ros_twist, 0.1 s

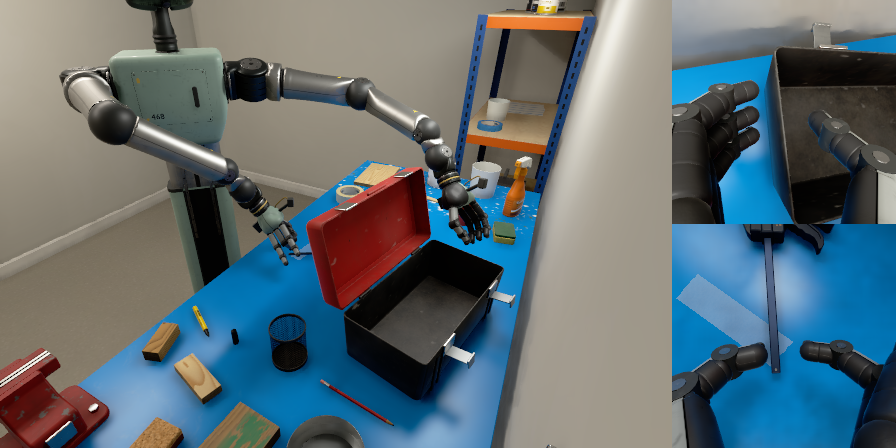R 395 292 53, 24 58 -78, 96 -25 11, 24, tips 0 -22 129, 23 100 132, 0 20 131, -23 100 132. L 661 718 168, 71 13 -70, 37 -90 22, 42, tips 0 30 145, 23 -29 146, 0 -29 146, -23 -29 147. Camera 1376 138 714, -82 24 -51, 28 96 0

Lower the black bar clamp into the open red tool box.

right_twist: {linear: {x: -0.009, y: 0.019, z: -0.082}, angular: {x: -0.19, y: 0.06, z: 0.00}}
right_gripper: {position: 0.025}
right_thumb: {thumb_x: 0.000, thumb_y: 0.000, thumb_z: 0.000}
right_index: {index_x: 0.000, index_y: 0.000, index_z: 0.000}
right_middle: {middle_x: 0.000, middle_y: 0.000, middle_z: 0.000}
right_ring: {ring_x: 0.000, ring_y: 0.000, ring_z: 0.000}
left_twist: {linear: {x: 0.082, y: 0.003, z: -0.091}, angular: {x: -0.01, y: 0.13, z: 0.00}}
left_gripper: {position: 0.040}
left_thumb: {thumb_x: 0.000, thumb_y: -0.022, thumb_z: -0.001}
left_index: {index_x: 0.000, index_y: 0.015, index_z: -0.004}
left_middle: {middle_x: 0.000, middle_y: 0.015, middle_z: -0.004}
left_ring: {ring_x: 0.000, ring_y: 0.023, ring_z: -0.001}
